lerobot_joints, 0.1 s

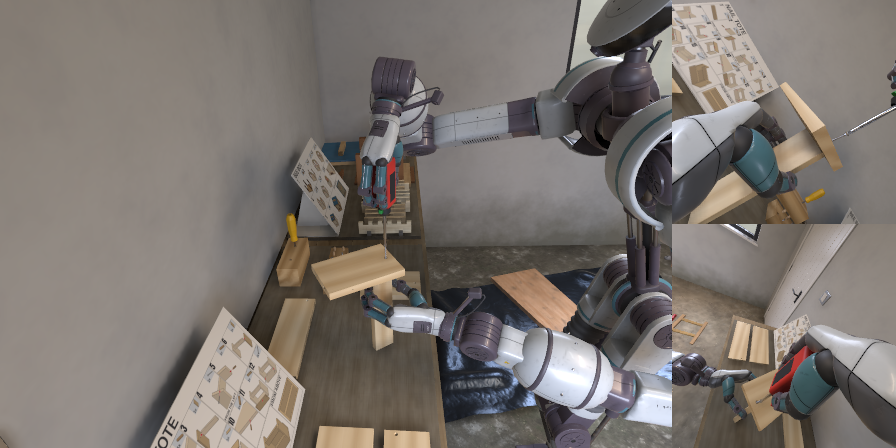R joints 87 20 -52 111 75 -90 16, 563 123 1283, -1 -1 -100, 41 91 -1, 35, tips 22 29 153, 30 85 155, 6 85 154. L joints -3 17 -6 124 36 -12 71, 579 133 1035, 56 -82 8, -83 -56 -3, 48, tips 21 -23 153, 30 -92 154, 6 -92 155. Torso joints 545. Base. Camera 531 980 1704, 15 -86 -49, -99 -12 -9
{"right_j1.pos": 86.6, "right_j2.pos": 19.9, "right_j3.pos": -52.2, "right_j4.pos": 111.4, "right_j5.pos": 75.5, "right_j6.pos": -90.2, "right_j7.pos": 16.3, "right_grip.pos": 30, "right_thumb_x.pos": 21.9, "right_thumb_y.pos": 29.2, "right_thumb_z.pos": 152.7, "right_index_x.pos": 29.9, "right_index_y.pos": 84.6, "right_index_z.pos": 154.7, "right_middle_x.pos": 5.9, "right_middle_y.pos": 85.4, "right_middle_z.pos": 154.3, "left_j1.pos": -2.9, "left_j2.pos": 17.1, "left_j3.pos": -5.7, "left_j4.pos": 123.8, "left_j5.pos": 36.2, "left_j6.pos": -11.7, "left_j7.pos": 71.4, "left_grip.pos": 41, "left_thumb_x.pos": 21.3, "left_thumb_y.pos": -23.5, "left_thumb_z.pos": 153.0, "left_index_x.pos": 30.0, "left_index_y.pos": -92.2, "left_index_z.pos": 154.4, "left_middle_x.pos": 5.9, "left_middle_y.pos": -92.1, "left_middle_z.pos": 154.9, "t1.pos": 544.7, "forward.pos": 0.0, "left.pos": 0.0, "turn_left.pos": 0.0}

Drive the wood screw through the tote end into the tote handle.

{"right_j1.pos": 86.5, "right_j2.pos": 19.9, "right_j3.pos": -52.2, "right_j4.pos": 111.5, "right_j5.pos": 75.4, "right_j6.pos": -90.3, "right_j7.pos": 16.4, "right_grip.pos": 17, "right_thumb_x.pos": 25.9, "right_thumb_y.pos": 67.3, "right_thumb_z.pos": 139.7, "right_index_x.pos": 29.1, "right_index_y.pos": 58.0, "right_index_z.pos": 146.0, "right_middle_x.pos": 6.4, "right_middle_y.pos": 69.7, "right_middle_z.pos": 148.4, "left_j1.pos": -2.9, "left_j2.pos": 17.2, "left_j3.pos": -5.8, "left_j4.pos": 123.7, "left_j5.pos": 36.2, "left_j6.pos": -11.4, "left_j7.pos": 71.3, "left_grip.pos": 28, "left_thumb_x.pos": 23.8, "left_thumb_y.pos": -63.5, "left_thumb_z.pos": 141.0, "left_index_x.pos": 29.9, "left_index_y.pos": -64.5, "left_index_z.pos": 147.2, "left_middle_x.pos": 6.7, "left_middle_y.pos": -78.0, "left_middle_z.pos": 151.4, "t1.pos": 544.8, "forward.pos": 0.0, "left.pos": 0.0, "turn_left.pos": 0.0}
